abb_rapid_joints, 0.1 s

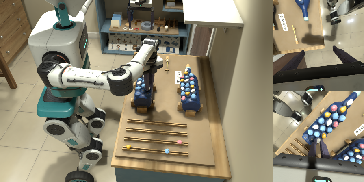R joints 100 24 -98 94 -82 86 -51, 462 -77 153, 0 0 -100, 87 50 0, 15. L joints 129 66 -116 99 106 -98 114, 431 383 253, 0 0 -100, -99 12 0, 128. Torso joints 340. Base. Camera 385 -976 988, 1 72 -69, 100 -1 0
T_ROB_R: MoveAbsJ [99.8,24.2,-97.7,94.4,-81.6,85.6,-50.6], vmax, fine, tool0;
T_ROB_R: g_MoveTo 15.2;
T_ROB_L: MoveAbsJ [129.0,66.1,-116.2,99.2,106.3,-97.6,113.7], vmax, fine, tool0;
T_ROB_L: g_MoveTo 128.0;
Set_torso [340.4];
Set_base [0.0,0.0,0.0];

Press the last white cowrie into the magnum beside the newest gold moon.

T_ROB_R: MoveAbsJ [98.8,24.0,-98.3,94.2,-82.4,84.8,-50.7], vmax, fine, tool0;
T_ROB_R: g_MoveTo 0.2;
T_ROB_L: MoveAbsJ [128.9,65.9,-116.2,99.0,106.3,-97.5,113.6], vmax, fine, tool0;
Set_base [0.2,0.0,0.0];
